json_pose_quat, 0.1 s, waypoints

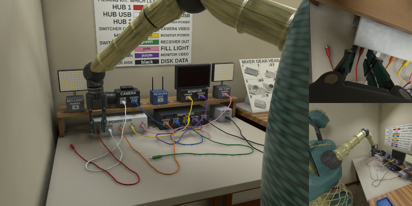R 917 0 63, 0 0 -100, -39 -92 0, 28. Base. Camera 21 451 431, 73 -63 -26, -65 -76 -1
{"arm": {"position": [0.917, 0.000, 0.063], "rotation": [0.000, 0.980, -0.201, -0.001], "gripper": 0.028}, "base": [0.000, 0.000, 0.000]}

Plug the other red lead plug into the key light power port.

{"arm": {"position": [0.892, 0.011, 0.082], "rotation": [0.000, 0.980, -0.199, -0.002]}}
